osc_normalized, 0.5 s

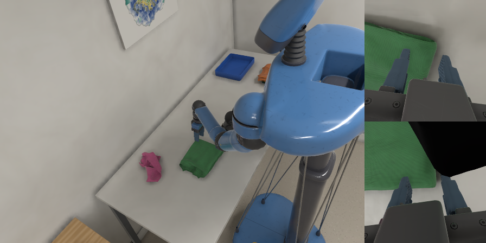R 397 -76 860, 30 14 -94, 1 -99 -14, 47. L 544 -80 857, 5 14 -99, 1 -99 -14, 47. Base. Camera -172 848 2086, 49 -55 -68, -83 -54 -16

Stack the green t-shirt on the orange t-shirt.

[0.009, -0.001, -0.177, 0.000, 0.000, 0.000, 0.00, 0.004, -0.002, -0.181, 0.000, 0.000, 0.000, 0.00, 0.000, 0.000, 0.000]
